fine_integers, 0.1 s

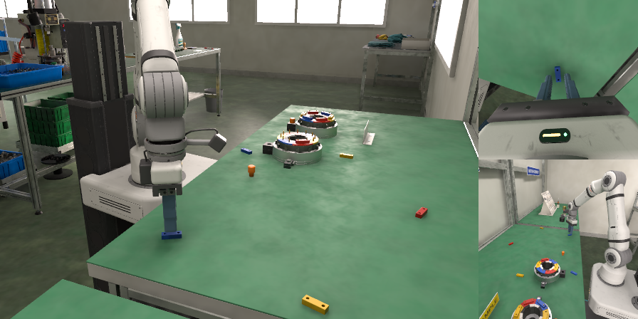R 404 -322 36, 0 0 -100, 65 -76 0, 25. Base. Camera 848 -796 389, -50 79 -35, 84 54 1
40366,-32227,3551,29427,10943,23,2482,0,0,0

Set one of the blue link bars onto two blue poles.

40367,-32221,2466,29431,10942,20,2482,20,1,3
